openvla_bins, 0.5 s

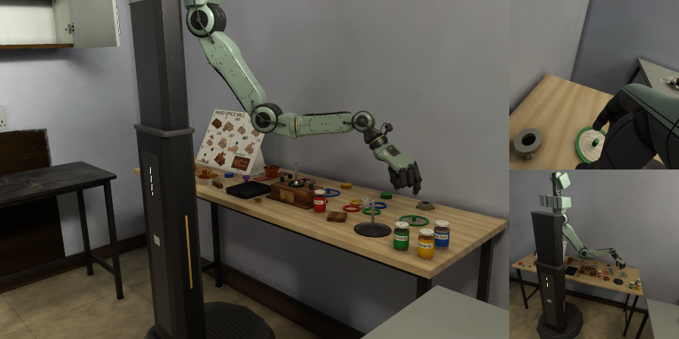R 508 61 1576, 26 89 38, 52 20 -83, 37, tips 19 18 149, 19 95 150, 7 52 89, -13 49 80. Base. Camera 1391, -3 -97 -25

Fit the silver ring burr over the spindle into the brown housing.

128 128 128 128 128 128 82 128 128 128 128 128 128 128 128 128 128 128 128 204 128 128
